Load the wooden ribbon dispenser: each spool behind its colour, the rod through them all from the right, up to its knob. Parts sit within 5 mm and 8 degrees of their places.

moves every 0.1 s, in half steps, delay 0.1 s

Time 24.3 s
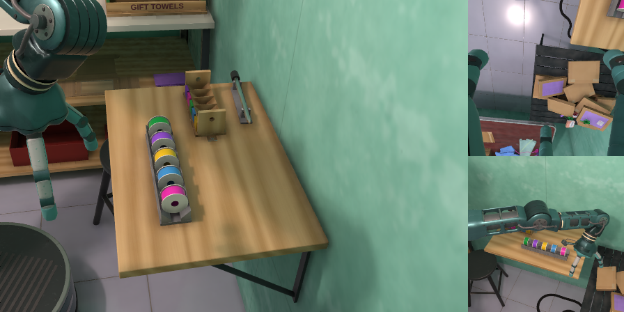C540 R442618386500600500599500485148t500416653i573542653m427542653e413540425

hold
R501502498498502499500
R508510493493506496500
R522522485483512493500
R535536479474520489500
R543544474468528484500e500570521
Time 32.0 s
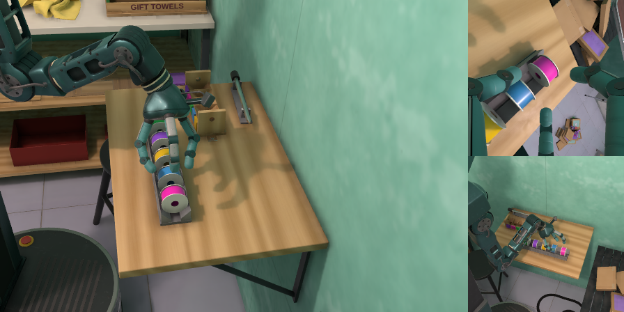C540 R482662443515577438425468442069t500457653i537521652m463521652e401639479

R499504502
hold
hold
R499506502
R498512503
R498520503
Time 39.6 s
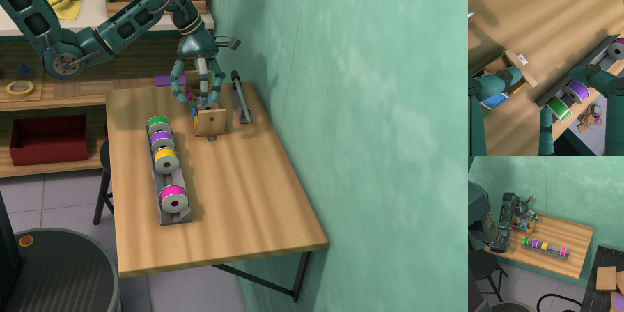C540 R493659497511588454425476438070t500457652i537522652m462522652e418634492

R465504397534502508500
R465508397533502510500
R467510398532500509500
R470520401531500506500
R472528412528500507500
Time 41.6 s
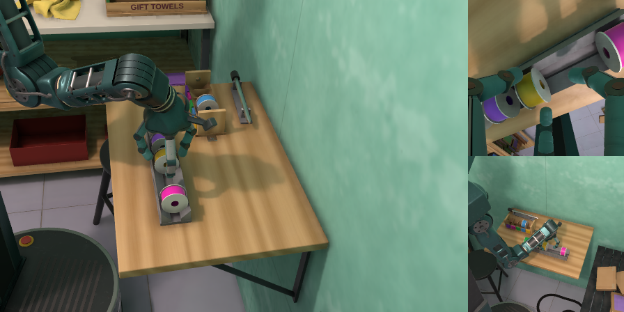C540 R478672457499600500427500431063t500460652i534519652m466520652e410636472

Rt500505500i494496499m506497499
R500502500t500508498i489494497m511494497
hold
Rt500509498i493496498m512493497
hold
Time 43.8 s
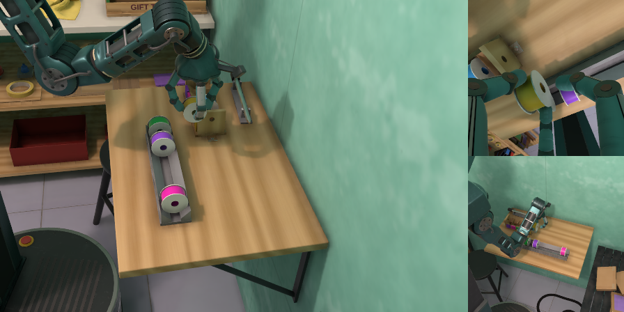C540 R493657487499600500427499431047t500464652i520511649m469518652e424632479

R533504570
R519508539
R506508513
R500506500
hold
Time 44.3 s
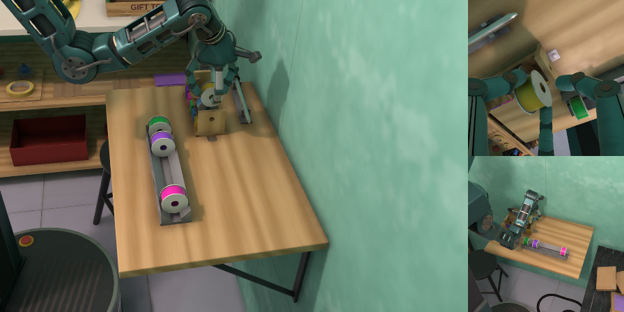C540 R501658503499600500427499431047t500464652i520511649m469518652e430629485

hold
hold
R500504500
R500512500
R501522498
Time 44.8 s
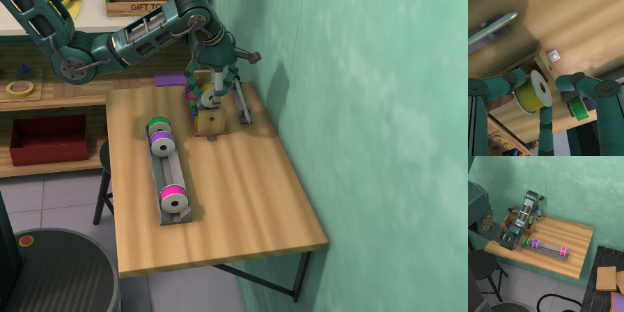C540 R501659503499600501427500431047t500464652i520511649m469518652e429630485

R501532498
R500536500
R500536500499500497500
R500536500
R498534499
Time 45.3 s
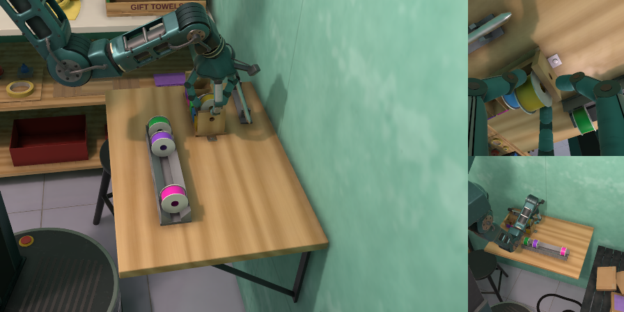C540 R501667503500600501427500431047t500464652i520511649m469518652e426631485

R500522500
R500512500t500507498m508496498
Rt500502499m503498499
Rt500499500m499500500
Rt500499500i501501500
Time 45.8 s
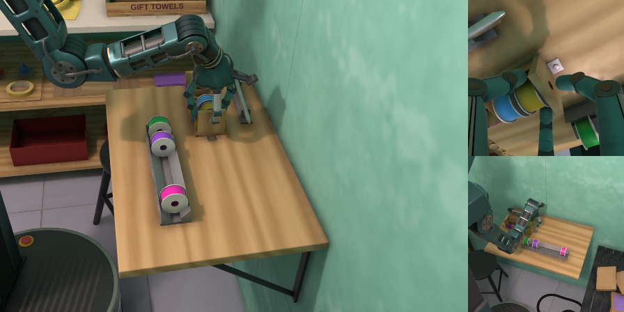C540 R501672502500600500427501431047t500463652i520511649m468518652e424632485

Rt500498500i502501500m499501500
Rt500498500i503502500m498501500
Rt500494500i508505501m495503500
Ri513508502m494503500
Rt500498500i513507503m497502500
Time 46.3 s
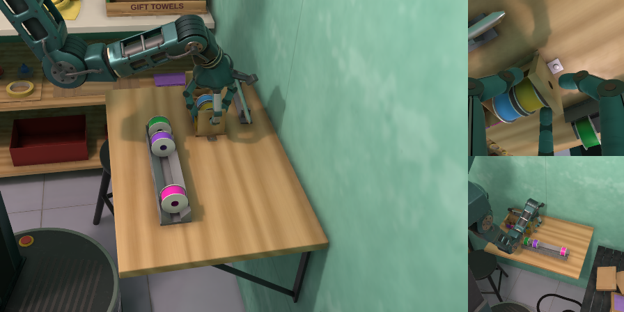C540 R501672503500600500427501431058t500458652i525515649m464521652e424632485

Ri509505502
Ri505503501
hold
hold
R500494500
R498484499
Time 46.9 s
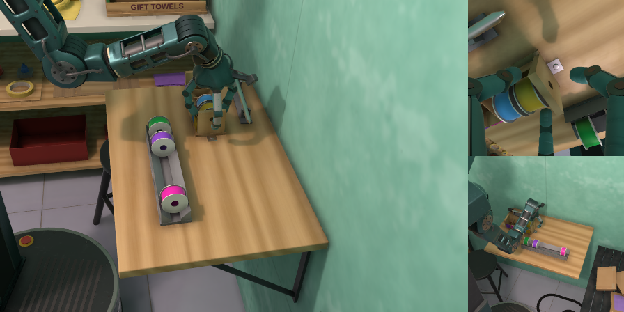C540 R501672503500600500427501431069t500457652i537521652m462522652e424632485

R487466486
R475452467
R457450447
R443458432
R436476423499500502500
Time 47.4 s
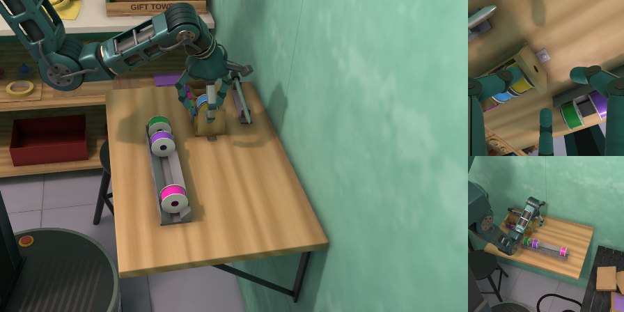C540 R496663496501600501427501431069t500457652i537521652m462522652e422633482

R435494421
R436514423
R442526429
R459526448
R476518470
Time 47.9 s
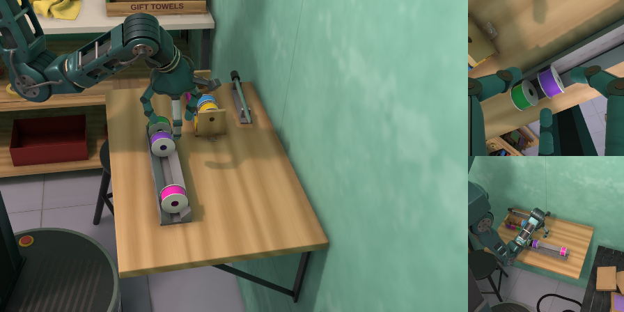C540 R478662476501600501427501431069t500457652i537521652m462522652e409637477

R489510487
hold
hold
hold
R500504500
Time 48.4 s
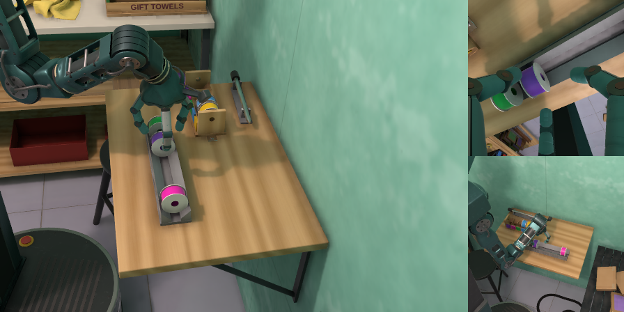C540 R475665472500600500427500431069t500457652i537521652m462522652e406638477

R500512500
R499520502
R501526503t500502500i498499500m502499500
R502530501i497498500m503498500
R500528500t500506499i492496499m508496499
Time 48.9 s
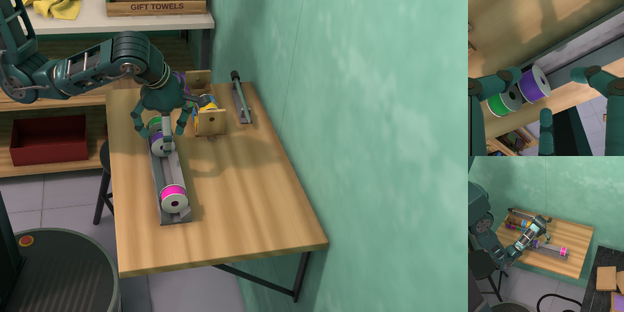C540 R475669472500600500427500431069t500458652i537521652m463522652e405638477

R498520499t500504500i497498500m503498500
R500512500t500502500i498499500m503499500
Rt500504499i495497499m506497499
Rt500508498i490494497m511494497
Ri491495498
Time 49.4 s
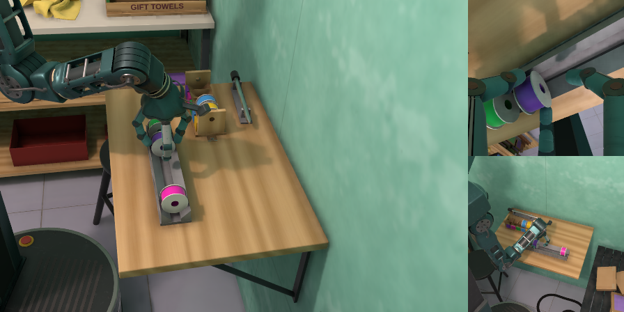C540 R475674472500600500427500431057t500462652i531518652m467519652e403638478

Rt500509498i493496498m511494497
hold
Rt500508499i498499500
hold
hold
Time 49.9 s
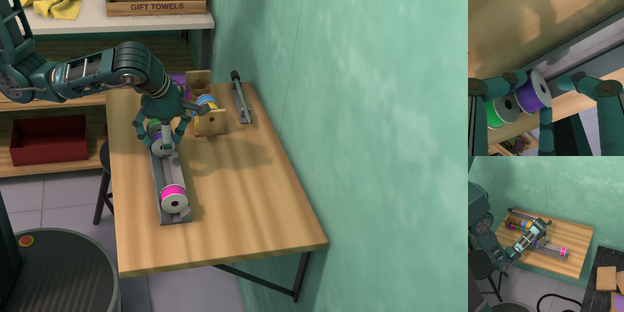C540 R475673472500600500427500431048t500464652i521512649m468518652e403638478

hold
R500498500
R500490500
R500472500
R500456500499500502500
R502442504
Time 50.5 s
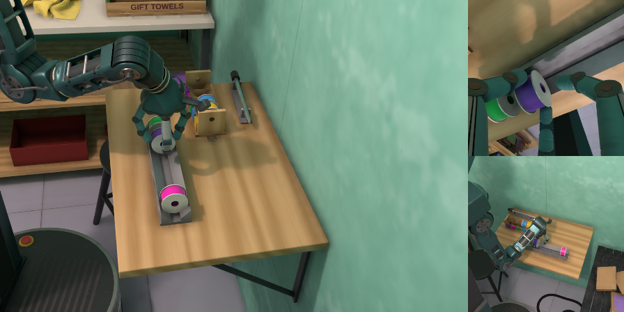C540 R475669472500600500427500431047t500464652i521512649m469518652e404638477

R505438515
R512446546
R520458581
R528474607
R532486620
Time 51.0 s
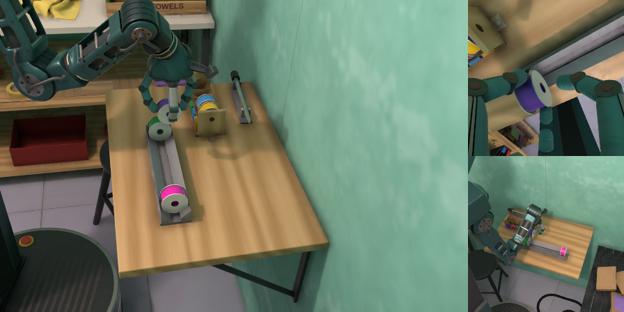C540 R478656484499600499427499431047t500464652i521512649m469518652e412636478

R533492626
R532494623
R532496623
R532498623
R529508617
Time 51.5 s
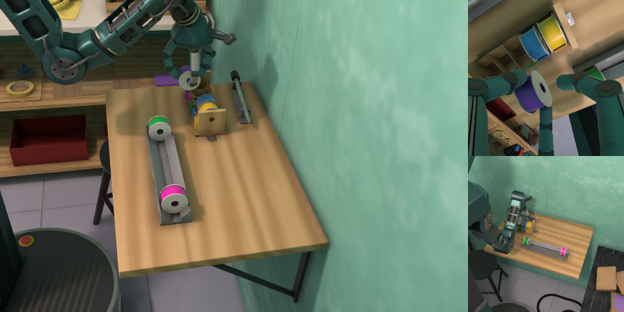C540 R488654518499600499427499431047t500464652i521512649m469518652e421633490

R526518603
R518518568
R510514534
R504508509
hold
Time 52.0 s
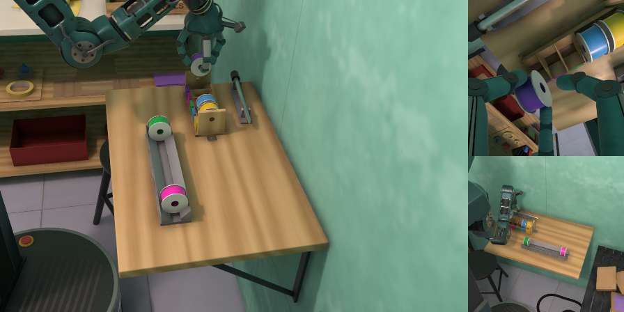C540 R493658537499600499427499431047t500464652i521512649m469518652e427629500

R499500497
R501500498501500498500
hold
R500500500
hold
R500504500
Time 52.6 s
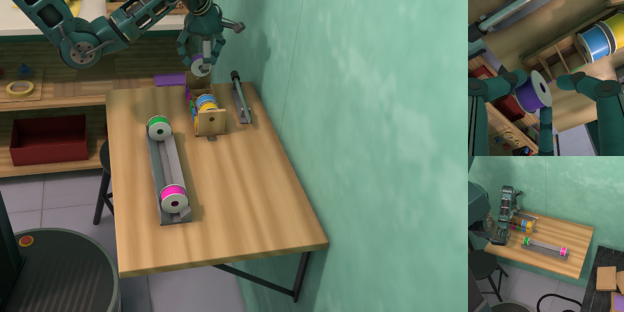C540 R493658537500600500427500431047t500464652i521512649m469518652e426629499

R500512500
R500524500
R500532500
R501536498
R499538497
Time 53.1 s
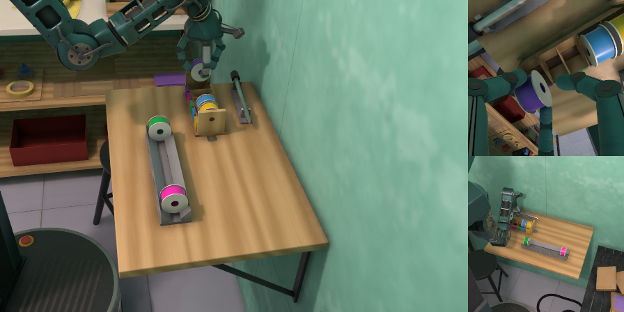C540 R493662537500600500427500431047t500464652i521512649m469518652e425630499

R498538499
R500534500
R500522500
R500512500t500507498m508496498
Rt500502500m503499500
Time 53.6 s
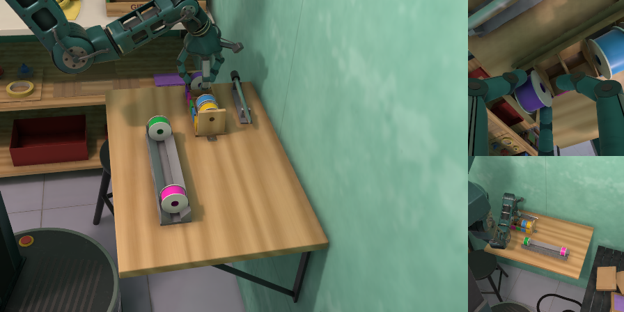C540 R493671537500600500427500431047t500464652i521512649m469518652e423631498

R500502500t500499500m499500500
Rt500498500i501501500
Rt500498500i502501500m499501500
Rt500498500i503502500m498501500
Rt500495500i508504501m495503500
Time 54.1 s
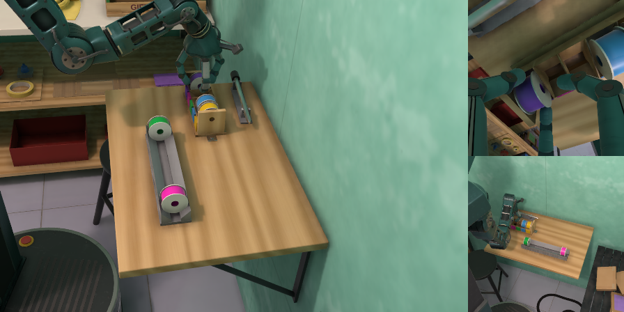C540 R493672537500600500427500431052t500462652i522513649m466519652e422631498

Rt500495500i513507502m493504500
Ri512507502m496503500
Ri509505502m499500500
Rm502499500
hold
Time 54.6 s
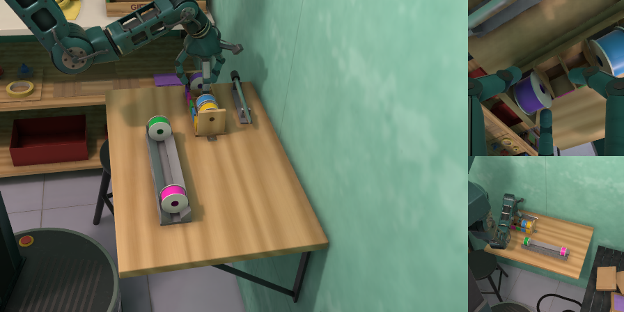C540 R493672537500600500427500431070t500457652i536521652m461522652e422631498

hold
R500494500
R499486497
R499470490
R499456478497500501500
R497456450492500498500
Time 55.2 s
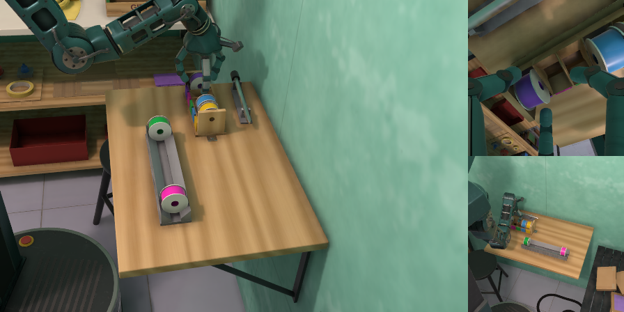C540 R493669536500600500427500431069t500457652i537521652m463522652e423631497

R493466420488500497500
R491482393483500497500
R491492377480500495500
R490498369477500496500
R492498370477500496500
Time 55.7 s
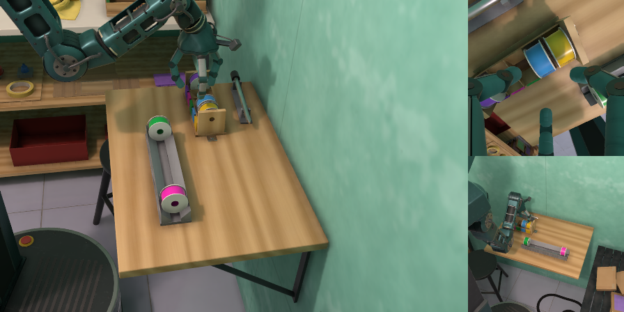C540 R491661513503599488427494432069t500457652i537521652m463522652e420633491

R492498370478500494500
R490500369480500495500
R491500368479500497500
R493498369477500496500
R492498370477500496500
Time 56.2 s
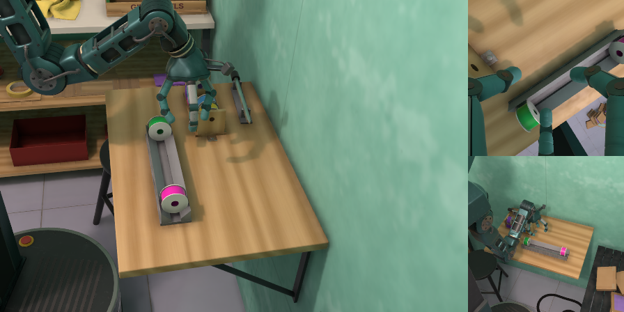C540 R488661477508595469427484434069t500457652i537521652m463522652e414636482

R489500371478502494500
R491500372478502494500
R493500378480500495500
R493504396481500496500
R494510423486500496500
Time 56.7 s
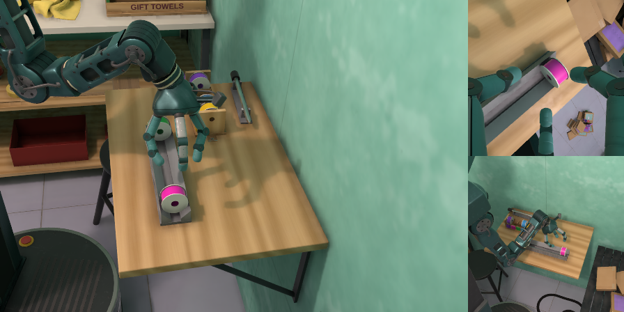C540 R486660442512587452425475438069t500457652i537521652m463522652e410637475

R496512456491500499500
R499510481496500500500
R501504494
hold
R500500500
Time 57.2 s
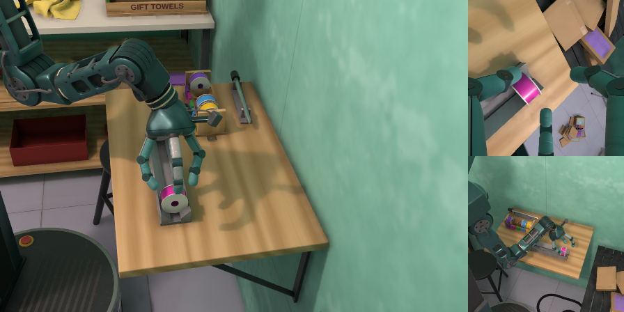C540 R485663430513583446425472440069t500457652i537521652m463522652e409637474

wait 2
R499506502
R499512502
R499520502
R500526500t500503500i498499500m502499500
R500530500i497498500m503498500
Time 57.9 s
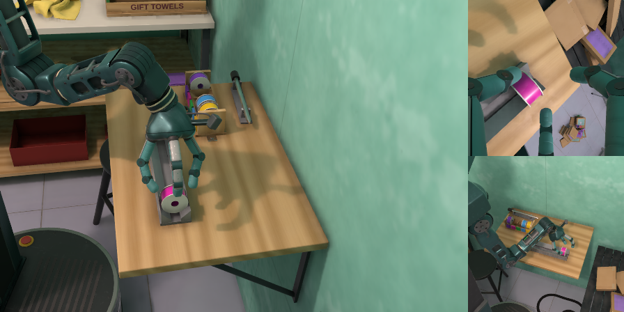C540 R485665430513583446425472440069t500457652i537521652m463522652e408637474

R500528500t500506499i492495499m508496499
R499520502t500503500i497498500m503498500
R499512502t500503500i497498500m503498500
R500506500t500500501i502501501m499500501
hold
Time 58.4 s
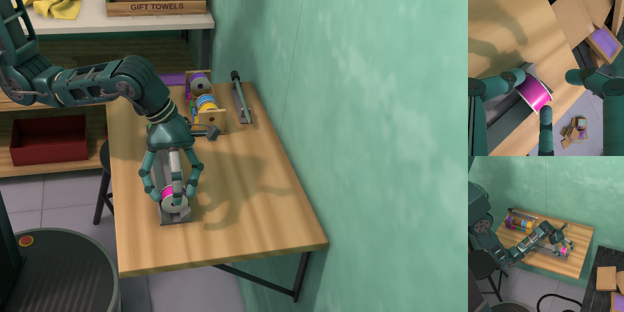C540 R485671430513583445425472440058t500462652i532518652m467519652e406638475

hold
Rt500501500i497498500
Ri495497500
hold
Rt500503499i498499499m503498499
Rt500507498i495497498m508496498
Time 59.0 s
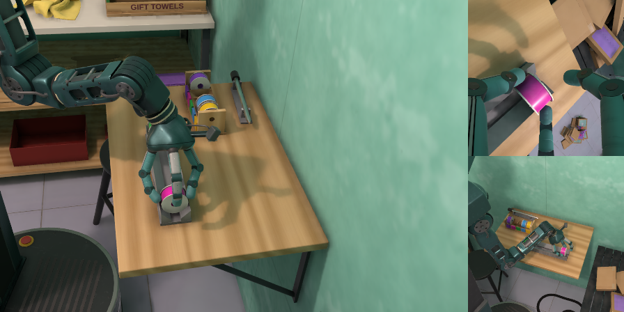C540 R485672430513583446425472440057t500461653i529517653m467519653e406638475

Rt500510497i491495496m512493496
R500500500t500510498
Rt500510498i494497498m512493497
hold
hold
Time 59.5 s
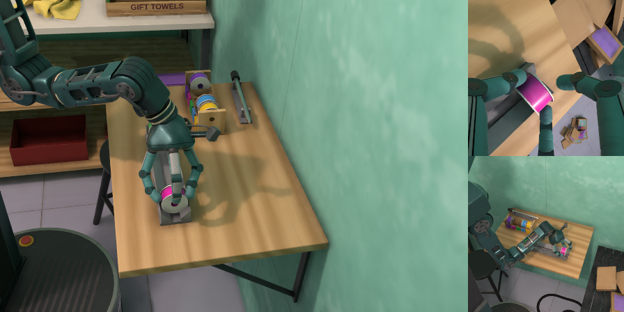C540 R485672430513583446425472440048t500463652i520512649m468518652e406638475

hold
R500494500
R501484503
R501464510
R503448527
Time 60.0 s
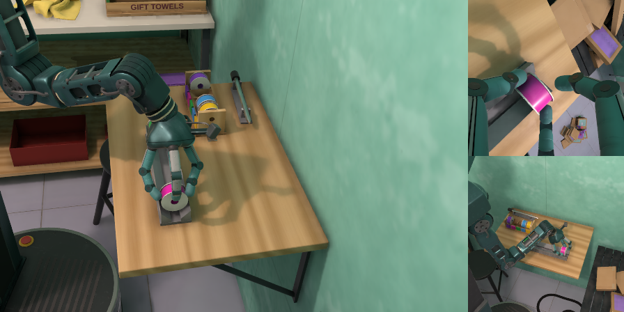C540 R485669431513583446425472440046t500464652i519511649m468518652e406637475

R506444561
R508452593
R509468619
R512480634
R512488639
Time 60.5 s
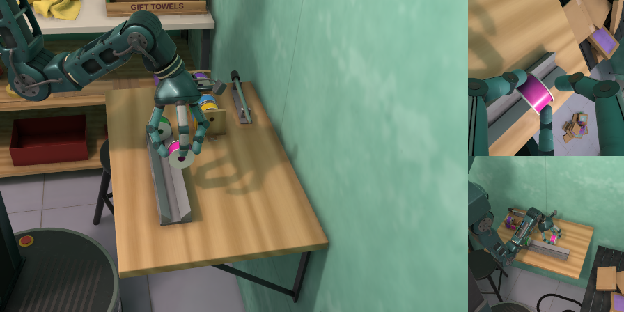C540 R487657453513583445425472440046t500464652i519511649m468518652e409637479

R512488639
R512488639
R512490639
R512490642
R512488642
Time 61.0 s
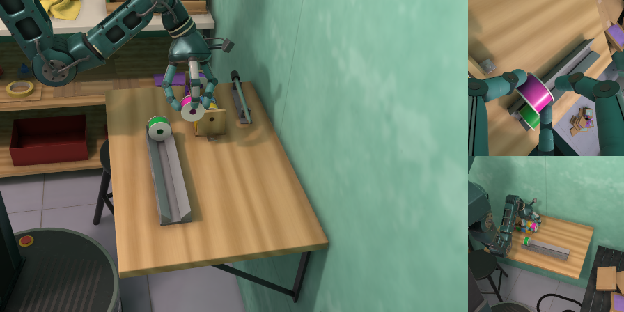C540 R490654491513583445425472440046t500464652i519511649m468518652e415635490

R512490639
R510492633
R510504614
R508514593
R505518556
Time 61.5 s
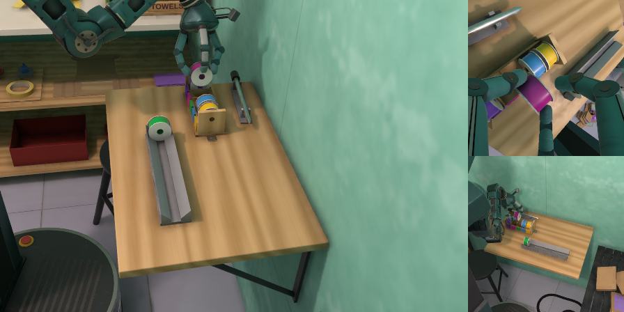C540 R494654525512583445425471440046t500464652i519511649m468518652e425627508

R502514524
R501510505
hold
R500500500
hold
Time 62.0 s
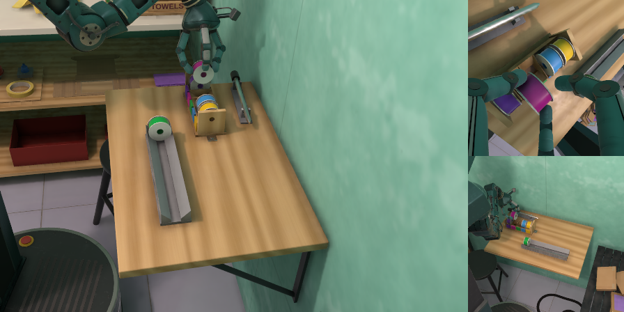C540 R494656531513583445425472440046t500464652i519511649m468518652e426625512

hold
R498504499
R499512497
R501524498
R500532500
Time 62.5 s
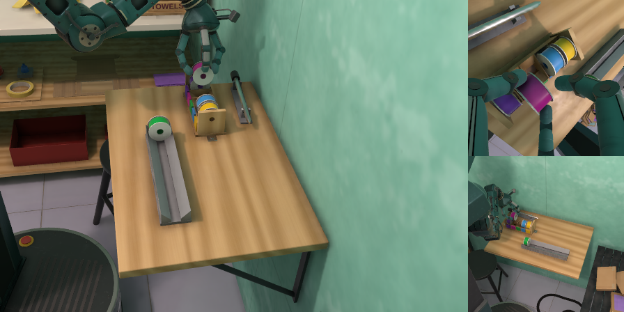C540 R494658531513583445425472440046t500464652i519511649m468518652e425625512

R500536500
R500538500
R500536500
R500532500
R500522500
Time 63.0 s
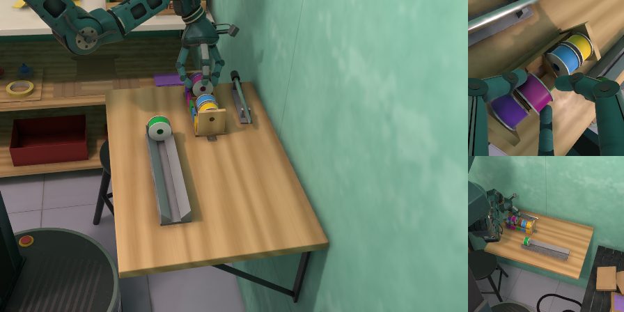C540 R494668531513583445425472440046t500464652i519511649m468518652e424627510

R500512500t500507498m509495497
Rt500502499m503498499
Rt500499500m499500500
R500500500t500499500i501501500m499501500
Rt500499500i502501500m499501500
Rt500498500i503502500m498501500
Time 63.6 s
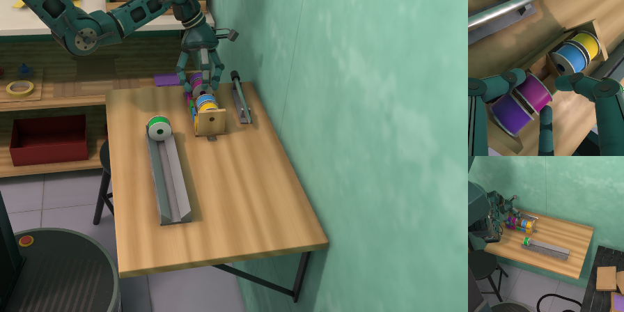C540 R494670531513583445425472440049t500462653i519511649m466519652e423627510

Rt500494500i508505501m495503500
Rt500493500i514508503m494503500
Rt500497500i513508503m497502500
Ri510506502m499500500
Rm501499500
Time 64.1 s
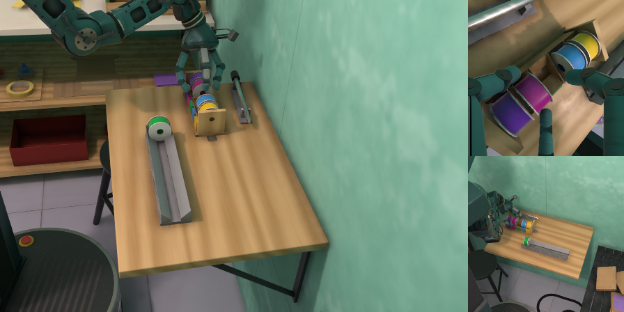C540 R494670531513583446425472440068t500456653i533519652m461522652e423627510

Rt500501500
Ri502501501
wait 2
R500494500
R499486497498500499500
R493470489497500498500
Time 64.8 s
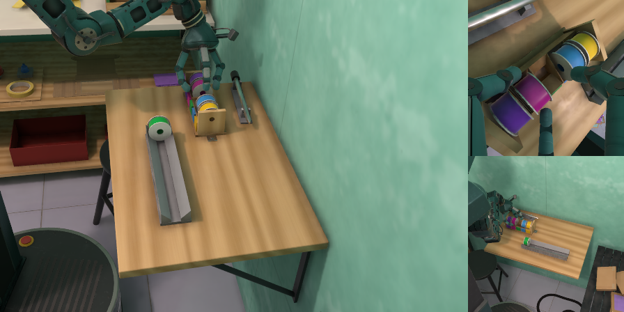C540 R494669531513583445425472440070t500457653i538522653m462522652e423627510

R483456474494500499500
R470450448489500498500
R459454427483500497500
R452472416481500496500
R451488414481500496500
